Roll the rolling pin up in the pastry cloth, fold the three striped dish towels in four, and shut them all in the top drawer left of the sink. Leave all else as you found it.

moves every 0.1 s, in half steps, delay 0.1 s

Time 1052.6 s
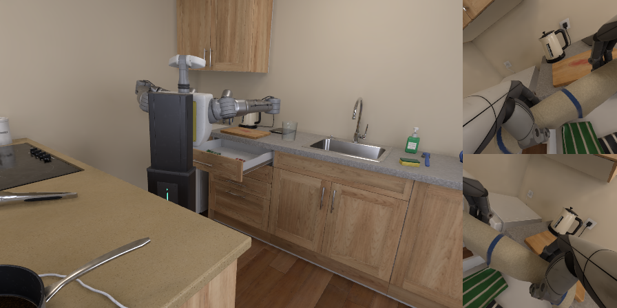C517 R494585766489599510525493597031t514524634i525572636m506570635r489571632e569545690 L451585777514599503475507403030t515473634i525427635m507428635r489427632e347529744

Lt502478494 B503503483
Lt502478494 B502503483
Lt502478494 B502502483
Lt502477494 B502502484
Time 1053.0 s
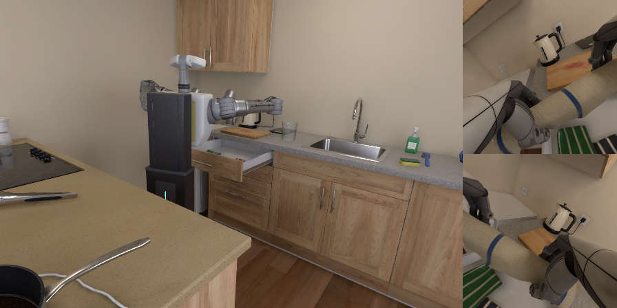C517 R500585764490599510529493595031t514524634i525572636m506570635r489571632e572545684 L458585777514599502470506405030t515473634i525427635m507428635r489427632e353529750

Lt502477494 B502503485
Lt502477494 B502503486
Lt502477494 B502502488
Lt502477494 B501501490
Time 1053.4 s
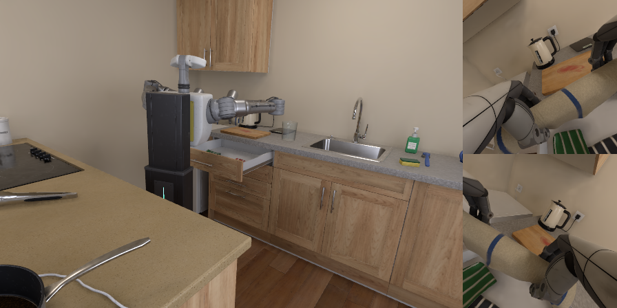C517 R506585762490599511534493594031t514524634i525572636m506570635r489571632e574545679 L464585777514599502466507406030t515473634i525427635m507428635r489427632e358529754

Lt502477494 B501501492
Lt502477494 B501501495
Lt502478494 B501501497
Lt502478494
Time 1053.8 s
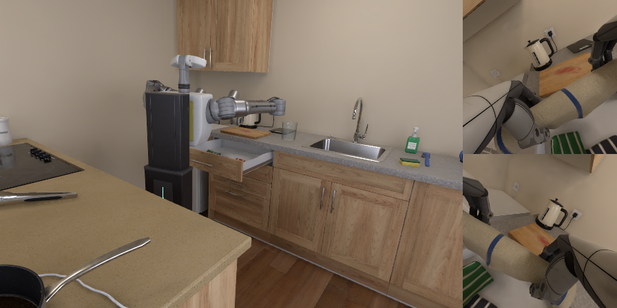C517 R508585761490599511536493593031t514524634i525572636m506570635r489571632e575545676 L467585777514599501464507407030t515473634i525427635m507428635r489427632e361529757

Lt502477494 B500500498
Lt502477494 B500501496
Lt502477494 B501501494
Lt502477494 B501501492
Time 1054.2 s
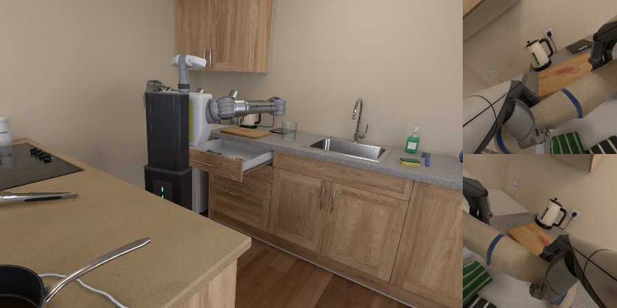C517 R509585760490599511536493593031t514524634i525572636m506570635r489571632e575545675 L469585777514599501463507407030t515473634i525427635m507428635r489427632e362529757

Lt502477494 B501502490
Lt502477494 B502503487
Lt502478494 B502502486
Lt502478494 B502502485
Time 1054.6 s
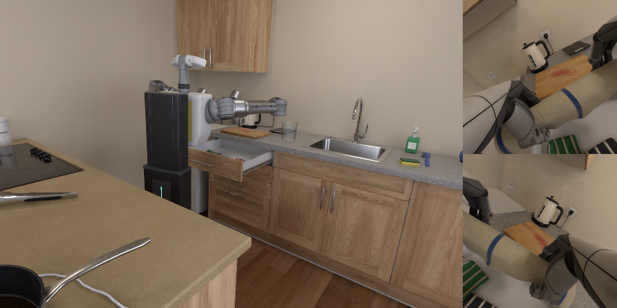C517 R513585759491599511539493592031t514524634i525572636m506570635r489571632e576545672 L473585777514599501460507409030t515473634i525427635m507428635r489427632e365529760

Lt502477494 B502503484
Lt502477494 B503503483
Lt502477494 B503503483
Lt502477494 B502503483
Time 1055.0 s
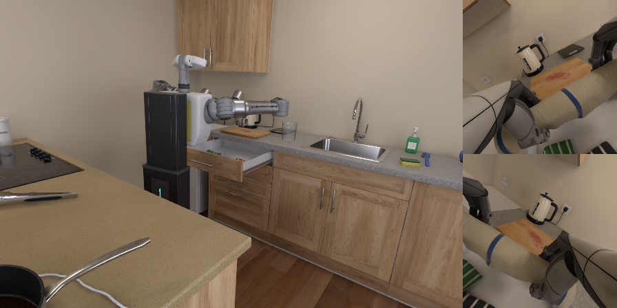C517 R519585756491599512544493590031t514524634i525572636m506570635r489571632e577545666 L480585776514599500456507411030t515473634i525427635m507428635r489427632e371529765

Lt502477494 B502503483
Lt502477494 B502503484
Lt502478494 B502503485
Lt502478494 B502502486
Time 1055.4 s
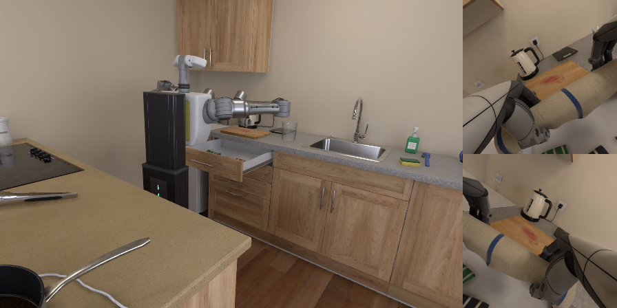C517 R525585753492599512548493587031t514524634i525572636m506570635r489571632e579545660 L486585774514599499451507413030t515473634i525427635m507428635r489427632e377529769

Lt502478494 B502502487
Lt502477494 B501502489
Lt502477494 B501501492
Lt502477494 B501501494
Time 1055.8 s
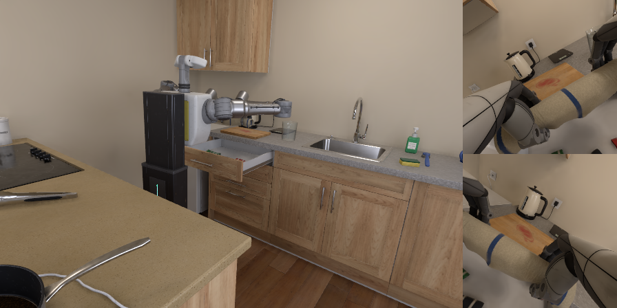C517 R529585750492599512551493586031t514524634i525572636m506570635r489571632e579545656 L491585773514599499448506415030t515473634i525427635m507428635r489427632e382529772

Lt502477494
Lt502477494 B500501498
Lt502477494 B501501495
Lt502478494 B502502489
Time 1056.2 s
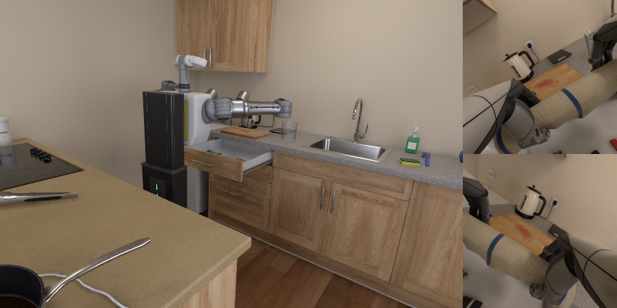C517 R530585750492599513552493585031t514524634i525572636m506570635r489571632e579545654 L492585773514599499447507415030t515473634i525427635m507428635r489427632e384529773

Lt502478494 B502503483
Lt502478494 B503503479
Lt502477494 B503504477
Lt502477494 B503504477
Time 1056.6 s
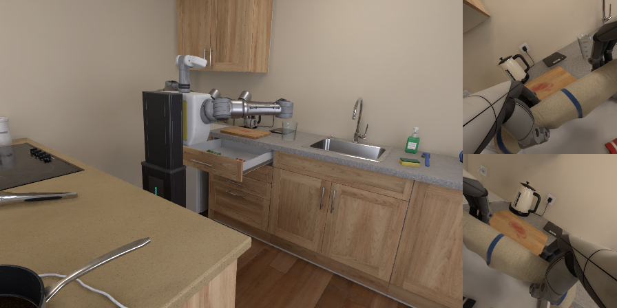C517 R536585746493599513557493582031t514524634i525572636m506570635r489571632e580545649 L500585771514599498443507418030t515473634i525427635m507428635r489427632e390529776

Lt502477494 B503504480
Lt502477494 B502502485
Lt502477494 B501501491
Lt502478494
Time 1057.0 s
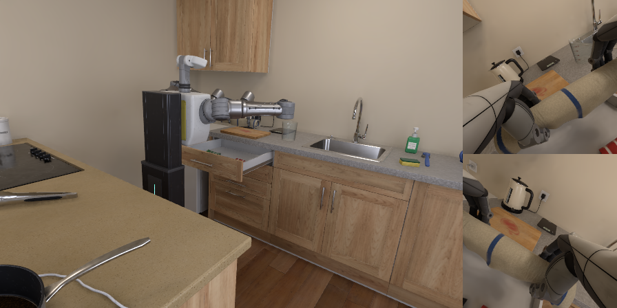C517 R541585742494599513561493579031t514524634i525572636m506570635r489571632e580545641 L507585769514599497439506421030t515473634i525427635m507428635r489427632e398529780

Lt502478494
Lt502478494
Lt502477494
Lt502477494
Lt502477494
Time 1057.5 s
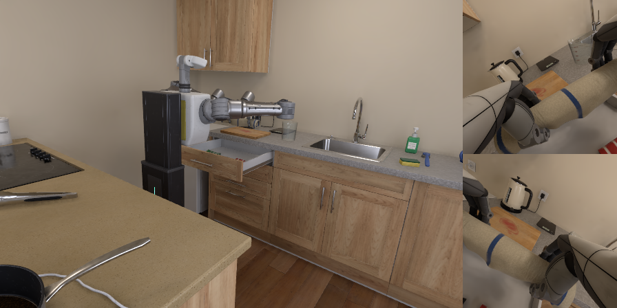C517 R541585741494599513561493579031t514524634i525572636m506570635r489571632e580545641 L507585769514599497438507421030t515473634i525427635m507428635r489427632e399529780

Lt502477494
Lt502478494
Lt502478494
Lt502478494
R497508495501500498500 L497508495t502477494
R494526489 L494526489503500497500t502477494
R492540488504500498500 L493540486t502477494
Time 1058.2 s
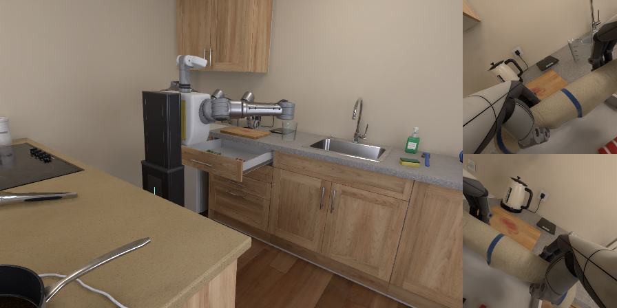C517 R541586741494599514561493579031t514524634i525572636m506570635r489571632e580546641 L507587768514599497439507421030t515473634i525427635m507428635r489427632e399530780

R494544489505500497500 L493544486504500498500t502477494
R494544489 L494542489505500497500t502477494
R494542489503500497500 L494542489505502497500t502478494
R495542490505500497500 L495542490503502497500t502478494e502534501
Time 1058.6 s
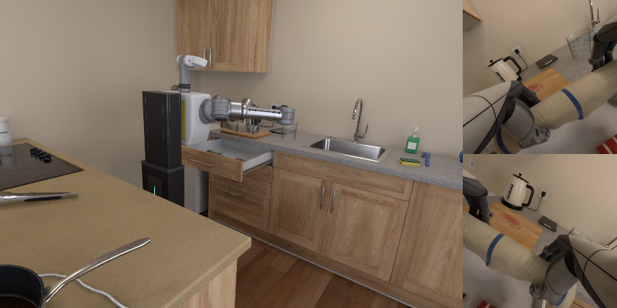C517 R540596739496599516561490579031t514524634i525572636m506570635r489571632e581553639 L506596766517599501439511422030t515473634i525427635m507428635r489427632e399537781

R495544493505500497500e497532495 L495542493503500497500t502478494e503532500
R498544496 L497542495505500497500t502477494e506534502
R500542497503500497500 L498542496t502477494
R498546496504500495500 L498546496503500497500t502477494
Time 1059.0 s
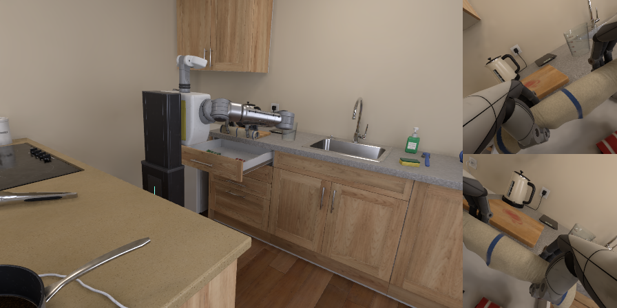C517 R540606738498598519561486578031t514524634i525571636m507570635r489571632e580560637 L505606765519598503439514422030t515473634i525427635m507428635r489427632e400544781

R498540499505500497500 L498542499504500495500t502477494
R498542499504500498500 L497542497505502497500t502477494
R498544499504500498500e491534495 L498542499505502497500t502477494
R498544499505500497500e491528498 L500544500t502477494
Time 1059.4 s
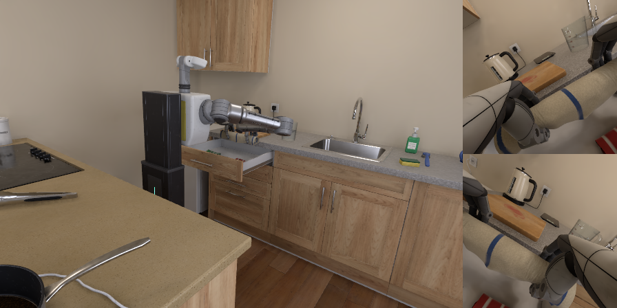C517 R540616738500598522560482578031t514524634i525571636m507570635r489571632e579568636 L505616765521598506439518423030t515473634i525426635m507428635r489427632e400553781

R500544500505500497500 L500544500503500497500t502477494
R500532500 L500532500503500497500t502477494
R500512500501500498500 L498512499t502477494
Lt502477494
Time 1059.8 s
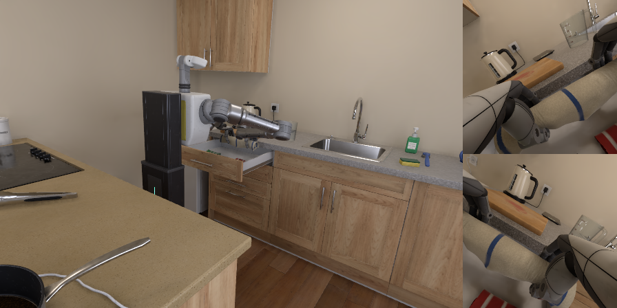C517 R540624739502597524560479577031t514524634i525571636m507570635r489571632e577574635 L506624766523597508440520423030t515473634i525427635m507428635r489427632e400561780

Lt502478494
Lt502478494
Lt502478494
Lt502478494
R500498500 L499498502t502477494
Lt502477494
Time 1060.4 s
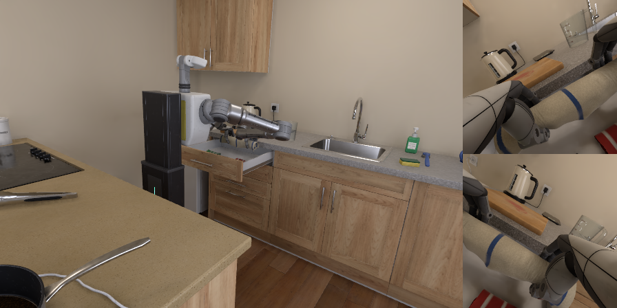C517 R540624739502597524560479577031t514524634i525571636m507570635r489571632e577575635 L506624766523597508440520423030t515473634i525427635m507428635r489427632e400561780

Lt502477494
Lt502478494
Lt502478494
Lt502478494
Ri500496499 Lt502478494
Lt502478494
Lt502478494
Lt502478494
Lt502478494
Lt502478494
Lt502478494
Lt502478494
Lt502478494
Lt502477494
Lt502477494
Lt502478494
Lt502478494
R500500500 L497500500t502478494
R496512505501500498500 L496512505503500500500t502478494e497504500
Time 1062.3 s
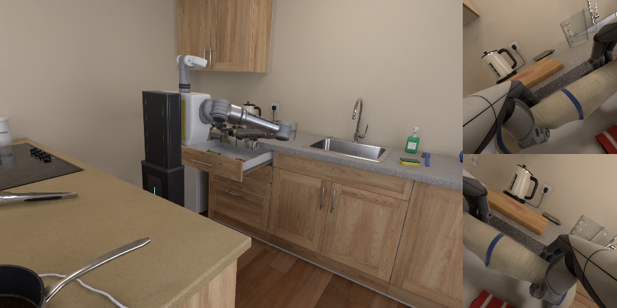C517 R540624739502597524560479577031t514524634i525571636m507570635r489571632e577575635 L506624766523597508440521423030t515473634i525427635m507428635r489427632e400561780

R494524510 L494522510504500498500t502478494e497514497
R495528512503500497500 L492528512t502477494e493520496
R494526510504500498500 L494526510503502497500t502477494e493518496
R498524509504500498500t501507499 L498526509t502477494
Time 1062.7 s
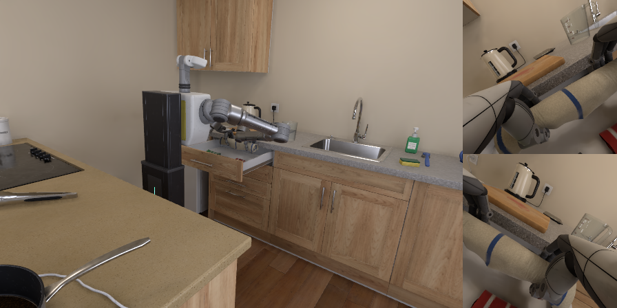C517 R540629741504597526560477577031t514524634i525571636m507570635r489571632e576578637 L505629769524597510440522423030t515473634i525427635m507428635r489427632e399564779

R500524506504500498500t501507499 L499524507503500497500t502478494
R503522505503500497500t501507499i499495499 L503524505504500498500t502478494
R505522507504500495500t501507499 L503522505505500497500t502478494
R506522505505500497500t501507499 L505520507t502477494
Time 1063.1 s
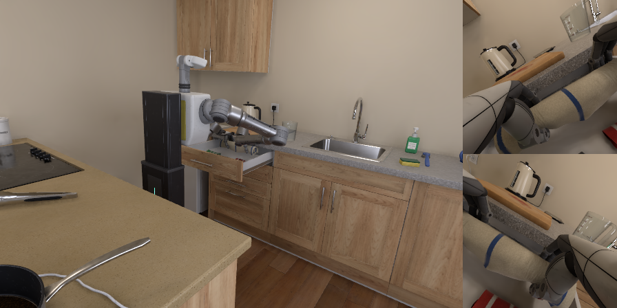C517 R540635743505596528559475576031t514524634i525571636m507570635r489571632e574583637 L505635771526596512440525424030t515473634i525427635m507428635r489427632e398568779

R506520505504500498500t501507499 L503520505503502497500t502477494
R505518507504500498500t501507499 L505518507505502497500t502477494
R505518507504500498500e495510503 L503518505t502477494e508514497
R506516505503500497500i500496499 L503518505503500497500t502478494e508510497
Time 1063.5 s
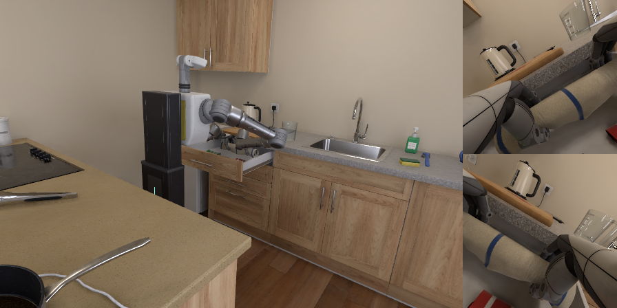C517 R541640745507595530559471576031t514524634i525571636m507570635r489571632e572587637 L507640773528595515441529425030t515473634i525427635m507428635r489427632e398573777

R506514505 L505514507t502478494
R505514507501500498500 L505514507t502478494
R505514507503500500500 L505512507t502477494
R506512505 L505510507503500500500t502477494
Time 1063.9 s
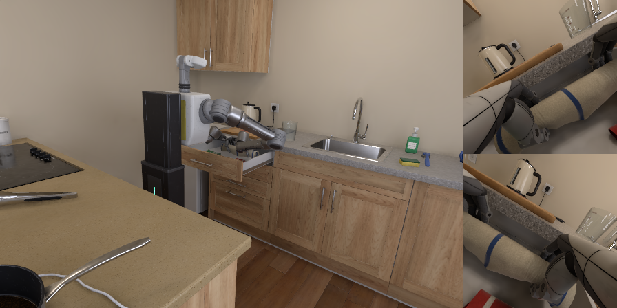C517 R543644747508595531559470575031t514524634i525571636m507570635r489571632e571588638 L508644774529595515441530425030t515473634i525427635m507428635r489427632e399575777

R505508504 L505508504t502477494
R502504501501500498500 L502504501t502477494
Rt501507499 Lt502478494
Rt501507499 L498498499t502478494
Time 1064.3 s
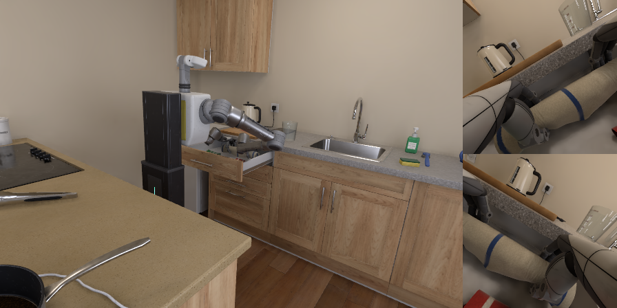C517 R544646748509594532559469575031t514524634i525571636m507570635r489571632e570590638 L509646775529594516441531425030t515473634i525427635m507428635r489427632e400577776

Rt501507499 L498498499t502478494
Rt501507499 Lt502477494
Rt501507499 Lt502477494
R500498500t501507499 L498498499t502477494
R502500501t501507499 L502500501t502478494
R503502503t501507499 L502502504t502478494
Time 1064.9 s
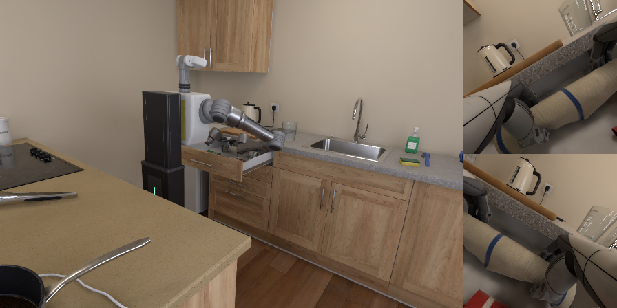C517 R544646748509594532559469575031t514524634i525571636m507570635r489571632e570590638 L509646775529594516441531425030t515473634i525427635m507428635r489427632e400577776

R505504504t501507499 L503504505t502478494
R503504505499500502500t501507499 L503504505t502477494
R503502503t501507499 L503502503t502477494
R503502503t501507499 L503502503499500502500t502477494
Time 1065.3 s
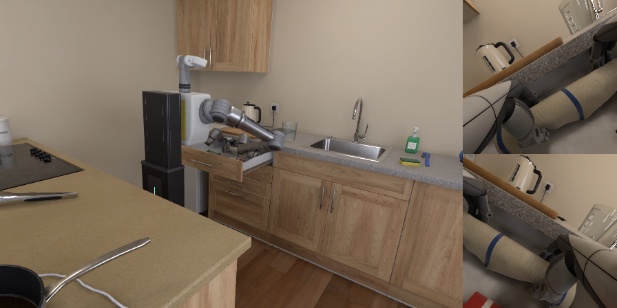C517 R545647750508595532559470575031t514524634i525571636m507570635r489571632e569591638 L510647777529594516441531425030t515473634i525427635m507428635r489427632e401578776

R505502504t501507499 L502502504t502478494
R503504505499500502500t501507499 L503502505499500502500t502478494
R505504504t501507499 L503504505t502478494
R503502503499500502500t501507499 L503504503t502478494
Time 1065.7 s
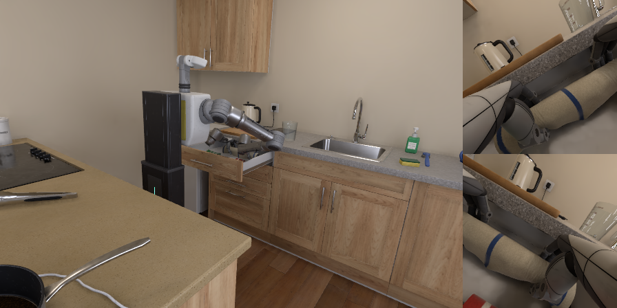C517 R546649751507595531559471575031t514524634i525571636m507570635r489571632e569591639 L511649778528595515441529425030t515473634i525427635m507428635r489427632e402578775

Rt501507499 L500500500499500502500t502477494
Rt501507499 Lt502478494
Rt501507499 Lt502478494
Lt502478494
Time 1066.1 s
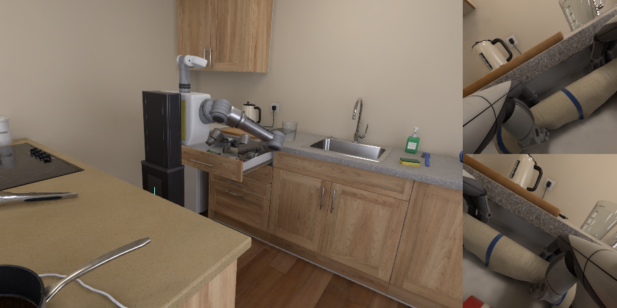C517 R546649751507595530559471575031t514524634i525571636m507570635r489571632e569591640 L511649778527595514441528424030t515473634i525427635m507428635r489427632e402578775

Lt502478494
Lt502478494
L498498499t502477494
R498500496496500502500 L497502497497500500500t502477494
R497504495495498503500 L497504495495500503500t502478494
R497504495495498503500e503490508 L495504493495500506500t502478494
R497502495493500505500e502488510 L495502493495500506500t502478494e510488504
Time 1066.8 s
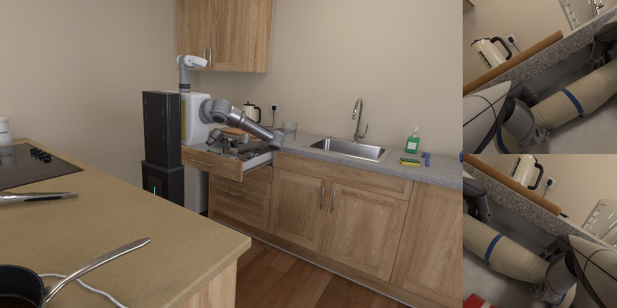C517 R546650751506596528559474576031t514524634i525571636m507570635r489571632e569590640 L511650778526596512441526424030t515473634i525427635m507428635r489427632e402578775

R497500495493500505500e501490508 L495502496493500505500t502478494e507486504
R495502493493500505500e500494506 L497500495493500505500t502478494
R495504493493500505500e502494507 L495500493493500505500t502478494
R495502493493500505500 L495500493493502505500t502478494
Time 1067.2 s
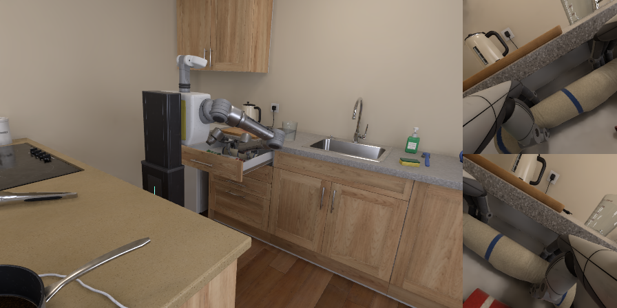C517 R545651750502597524560480577031t514524634i525571636m507570635r489571632e570589641 L510651777523597508440520423030t515473634i525427635m507428635r489427632e403576776

R495500493493500505500t501507499 L495502493495502506500t502478494
R495500493495500503500t501507499 L495500493496500505500t502478494
R497498495497500503500t501507499 L497498495t502478494
Rt501507499 L497496497499500502500t502478494
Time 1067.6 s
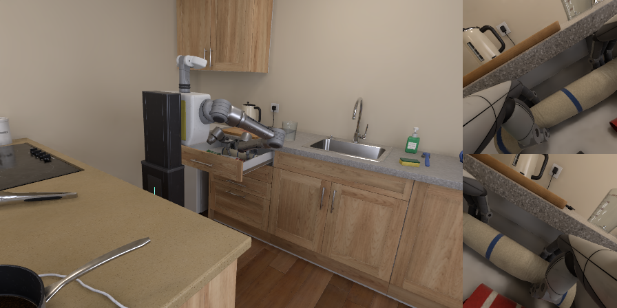C517 R544652749499598519561485578031t514524634i525571636m507570635r489571632e570587642 L509652776519598504439515422030t515473634i525427635m507428635r489427632e404575776

Rt501507499 Lt502478494
Rt501507499 Lt502478494
Rt501507499 Lt502478494
Rt501507499 Lt502478494
Rt501507499 Lt502478494
R498498499t500504499i500499499m500501500r500502500 L498498499t501482496i498510498m499503499r500501499
R500498500t499495500i500509500m500512501r500512501 Lt499498499i499497500m500492500r500491500
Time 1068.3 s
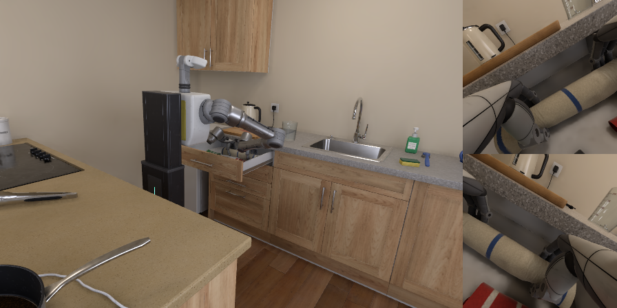C517 R544652748498598519561486578031t514524634i525572636m507570635r489571632e570587641 L509652776518598503439514422030t515473634i525427635m507428635r489427632e404574777

Rt498486500i500520500m500518501r500521500 L500500500499500502500t497515500i500483500m500482500r500486500
R498498499499500502500t497483500i500520500m500518500r500516500 Lt497520500i500480499m500481500r500482500
Rt498487500i499514499m500514499r500512499 Lt497521500i500482499m500486500r500486500
R500500500497500500500t499495500i499505499 L500498497497500500500t498509500i500493500
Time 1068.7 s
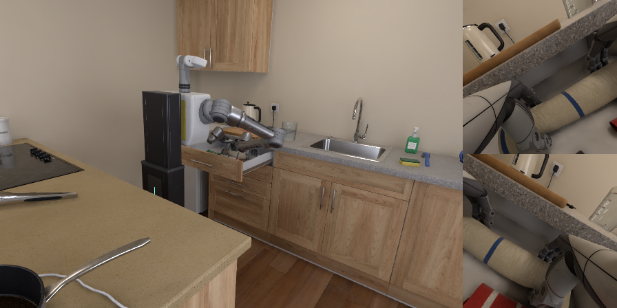C517 R544652749497598518561487578065t512510634i525592636m507589636r489591632e570587642 L509653776518598502439513422064t512488634i525408635m507409635r489410632e404574777

Ri500501500 Lt500502500i500499500
R500498500499500502500 Li500502500
hold
L498498499t500499500
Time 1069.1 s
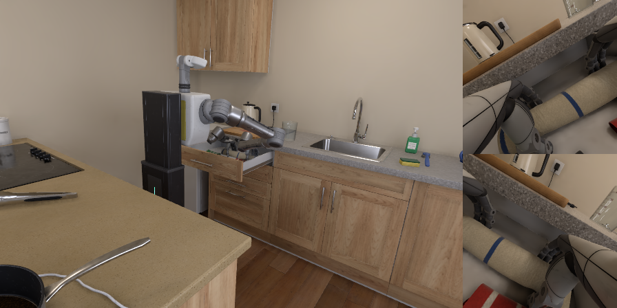C517 R544653749497598517561488578072t511507634i525595636m507595635r489595631e570587642 L510653776518598501439512422072t511494634i525405635m507405635r489405632e404574777

R500498497
L500498500
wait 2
L498498499
hold
R500498500
hold
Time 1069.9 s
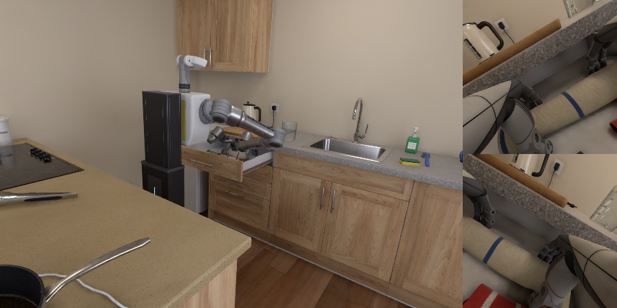C517 R544653749497598517561488578072t511507634i525595636m507595635r489595631e570587642 L510653776518598501439512422072t511493634i525405635m507405635r489405632e404574777

hold
hold
R497492497503500497500 L498492499504500498500
R497486495508500494500 L498484496508500494500
R495482493511500494500 L497482495509500492500
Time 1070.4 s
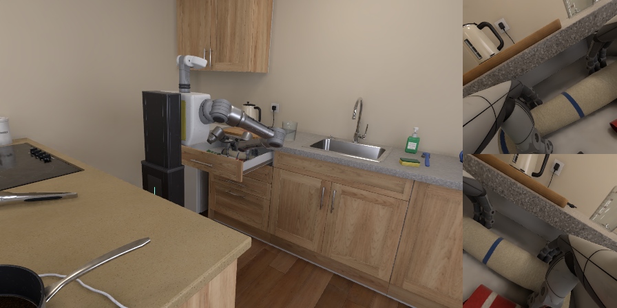C517 R544652749497598518561488578072t511507634i525595636m507595635r489595631e570587642 L510652776518598502439513422072t511493634i525405635m507405635r489405632e404574777

R495482493511500494500 L495482493509500492500
R497482495509500492500 L495484493509500492500
R495484493509500492500 L494484492509500492500e496502499
R492482493509500492500 L492482493508500494500e496502499
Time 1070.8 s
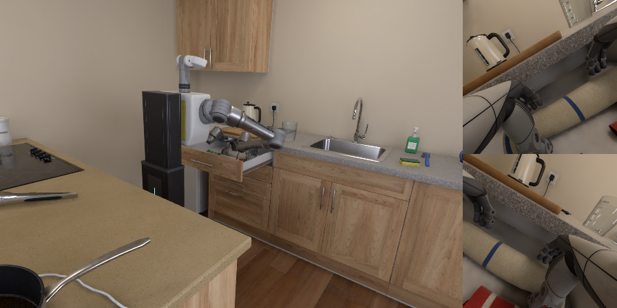C517 R544649748503597525560479577072t511507634i525595636m507595635r489595631e570588639 L509649775524597509440522423071t511493634i525405635m507405635r489405632e402576776

R492482491508500494500 L494480492508500494500e494500500
R492480491507500495500 L494482489507500495500e494502500
R491480489505500497500 L492480488505500497500
R492480488503500497500e504492498 L489480488
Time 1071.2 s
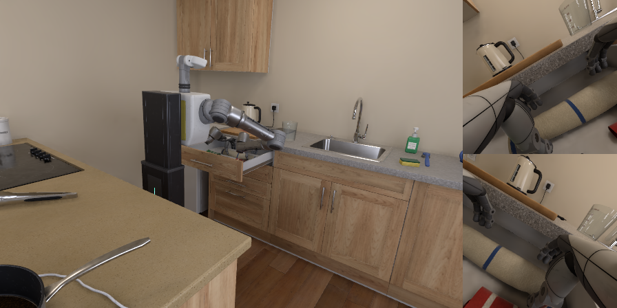C517 R543645747507595531559471575072t511507634i525595636m507595635r489595631e570589637 L508645774528595514441529424071t511493634i525405635m507405635r489405632e400575776

R491480487e506488500 L491480487501500498500
R489478485501500498500e505490497 L489478485
R486476483 L487476484
R486472483499500502500 L487472484
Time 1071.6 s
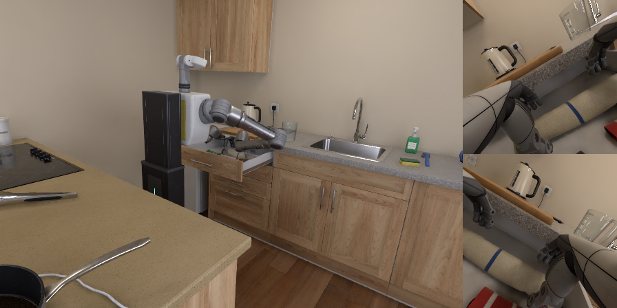C517 R541641744509594532559469575072t511507634i525595636m507595635r489595631e572588636 L506641771529594516442531425071t511493634i525405635m507405635r489405632e398574777

R486468483496500502500 L489468482497500503500
R487462484495500503500 L487462481496500505500
R487456484495500503500e513470503 L486456483496500505500e499466510
R486452483493500505500e515464505 L486452483493500505500e498458511
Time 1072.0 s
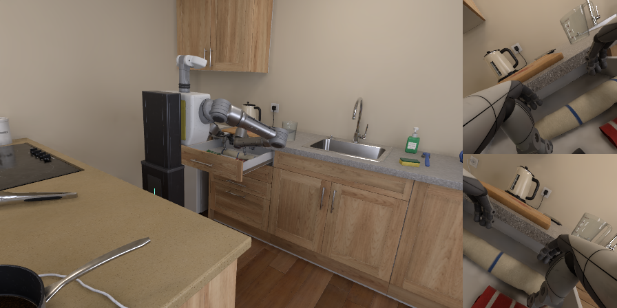C517 R538634741507595531559471575072t511507634i525594636m507595635r489595631e573585636 L503634768528595515441529424071t511493634i525405635m507405635r489405632e397571778

R486450483493500505500e512466505 L489450482493500505500e498460511
R492468488 L492466488e500474506
R497486495
R498498499
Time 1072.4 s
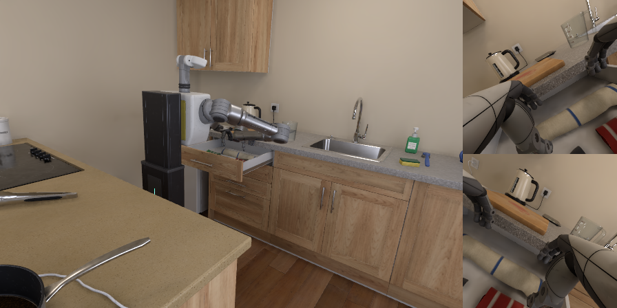C517 R536625738505596527560476576072t511507634i525594636m507595635r489595631e575579636 L501625765525596511441525423071t511493634i525405635m507405635r489405632e396563780

hold
hold
hold
R498496499 L497494497
R498486499e500486500 L498486499e500488500
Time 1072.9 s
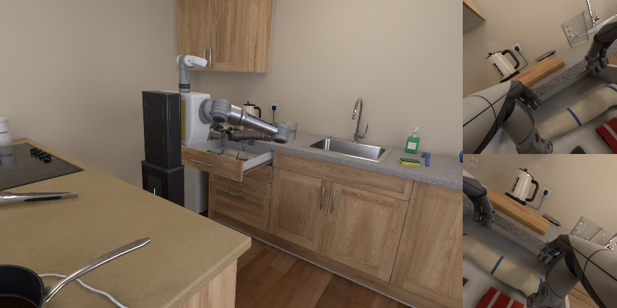C517 R536625738505596527560476576072t511507634i525594636m507595635r489595631e575579636 L501625765525596511441524423071t511493634i525405635m507405635r489405632e396563780

R498472499e500472500 L498474499e501476498
R500460497e500460500 L500460497e503462500
R500452497e502456501 L500450497e502456501
R498444499e502452501 L498444499e502452501
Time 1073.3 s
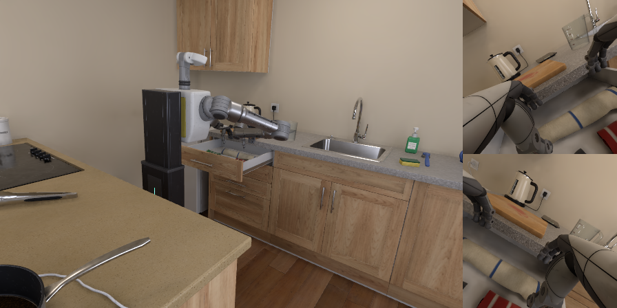C517 R536620738505596527560476576072t511507634i525594636m507595635r489595631e576574636 L501620765525596511441524423071t511493634i525405635m507405635r489405632e396558780

R498446499e502452501 L498448499e500452500
R498452499e500454500 L498454499e502454501
R498456499e500456500 L498454499e502456501
R498456499e500456500 L498454499e500458500
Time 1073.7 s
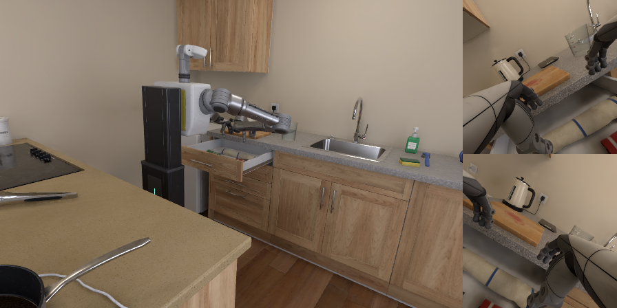C517 R536609738505596527560476576072t511507634i525594636m507595635r489595631e576563636 L501609765525596511441524423071t511493634i525405635m507405635r489405632e396548780

R498454499e500456500 L498454499e500456500
R498452499e500454500 L498454499e503456500
R498452499e500454500 L500454497e503454500
R497454497e500456500 L500454497e503456500
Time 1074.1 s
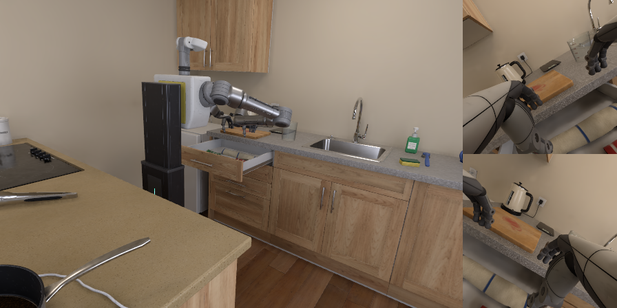C517 R536599738505596527560476576072t511507634i525594636m507595635r489595631e576554636 L501599765525596511441524423071t511493634i525405635m507405635r489405632e396538780

R497454497e500456500 L498454499e502456501
R498458499e500458500 L498458499e500458500
R500468497e498462499 L498466499e501464498
R500482497e498476499 L500480497e503478500
